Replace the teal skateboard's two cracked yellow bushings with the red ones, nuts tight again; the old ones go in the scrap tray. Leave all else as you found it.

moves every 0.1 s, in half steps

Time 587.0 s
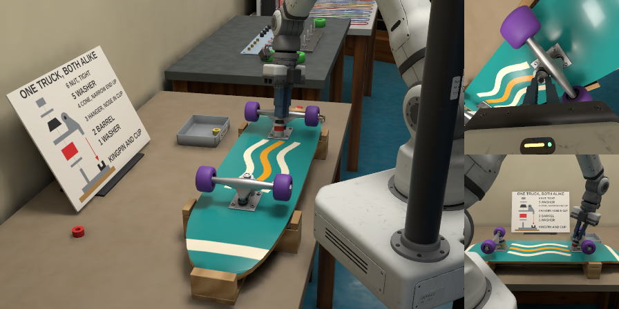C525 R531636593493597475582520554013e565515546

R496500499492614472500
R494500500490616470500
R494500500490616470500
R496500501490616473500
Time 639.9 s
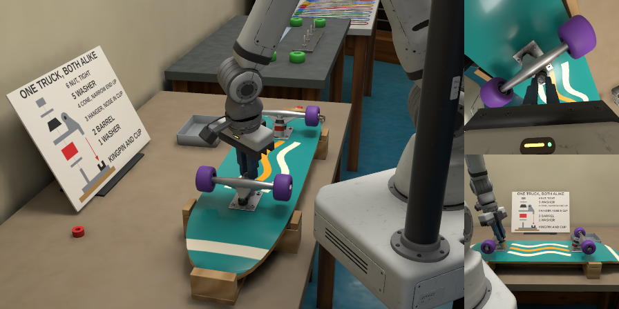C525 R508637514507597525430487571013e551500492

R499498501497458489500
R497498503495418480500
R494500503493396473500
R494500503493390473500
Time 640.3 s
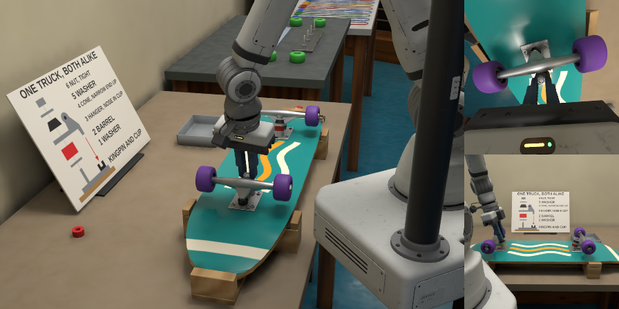C525 R507637514507597524405499532013e551500492

R494500500493390473500
R494500500493390473500
R494500500493390473500
R496500499495398474500
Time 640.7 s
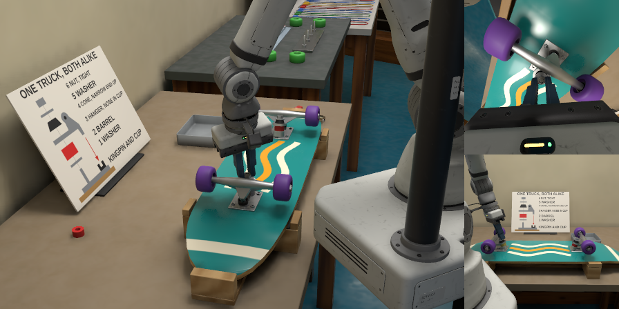C525 R506637514507597524407515467013e550500492

R496500499496434484500
R499500499499472493510
R500500500499494499505
R500500500500500500500
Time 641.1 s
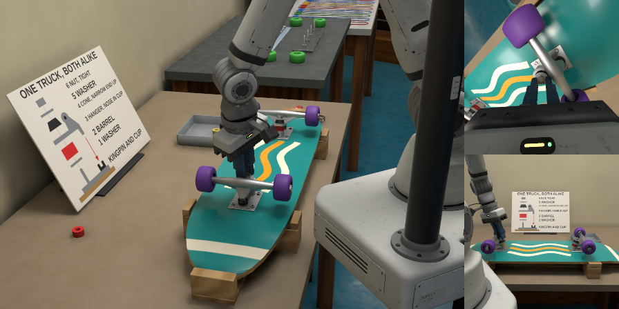C525 R506637514508597525429523433018e550500492

hold
hold
hold
R500498500500506503500
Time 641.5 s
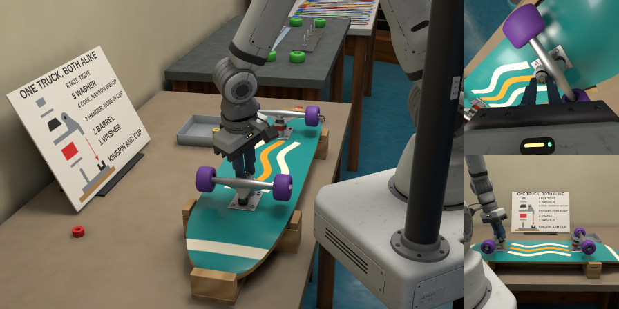C525 R506637514507597525429522434018e550500492

R500490500503532509500
R499482501504562516500
R501486501507584521500
R506494503507594524500
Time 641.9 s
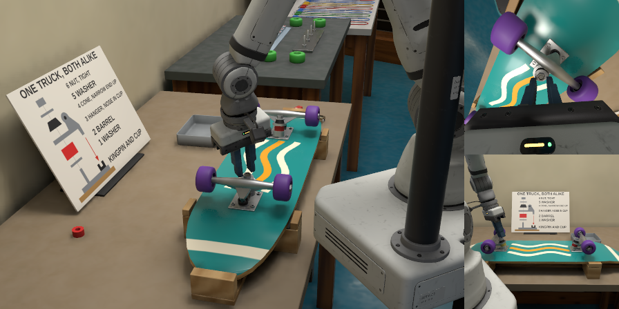C525 R506634514507597525408516464018e552499492

R508500500507598524500
R507500499505600526500
R507500499505600526500
R506500497508600526500
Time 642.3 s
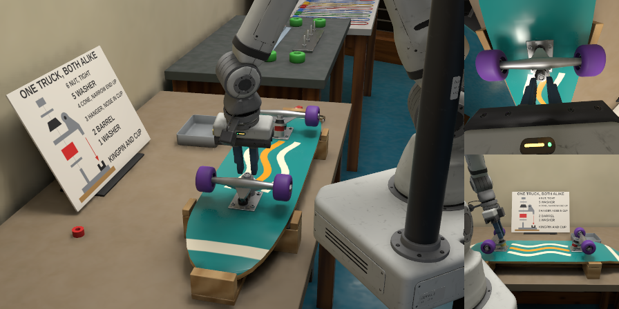C525 R507634514507597524405499532018e553499492

R506500497508598526500
R504500496507598524500
R504500496505600526500
R503502494507594524500
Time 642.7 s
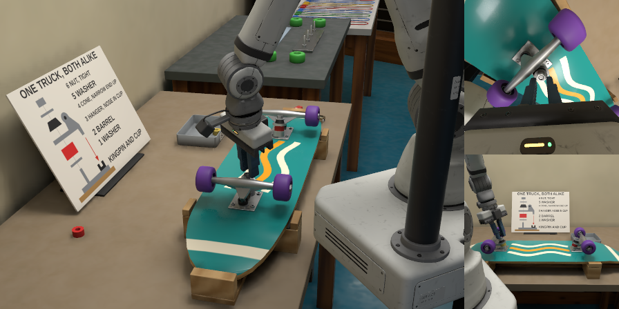C525 R508635514507597525450482585018e554499492

R500508497504560516500
R499514501501524507482
R499514504
hold
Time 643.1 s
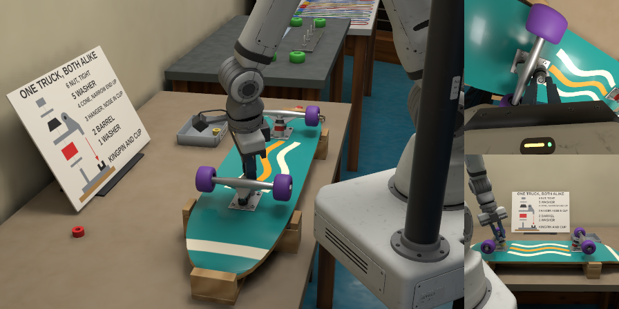C525 R508636513507597525475477594016e552500492

hold
R499502501500492497500
R497500503496454487500
R499500504495414477500
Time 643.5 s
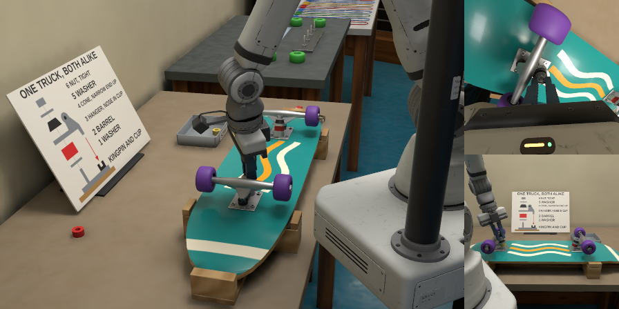C525 R508637513507597525471478593013e552500492

R496500504492390472500
R496500504493384470500
R494500503493382470500
R494502503493382470500
